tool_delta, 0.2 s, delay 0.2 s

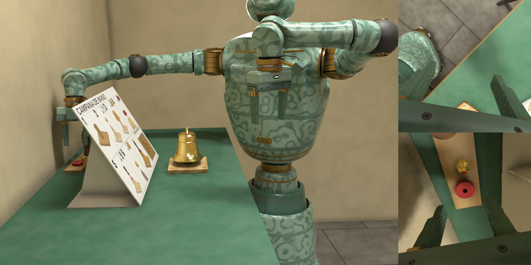R -427 330 1207, 0 98 -22, 100 0 2, 54. L 178 200 943, 1 100 1, -86 1 -51, 80. Base. Camera 417, -1 24 97, 100 2 0

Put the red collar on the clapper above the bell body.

R504501519501499500500 L500500500500500500500
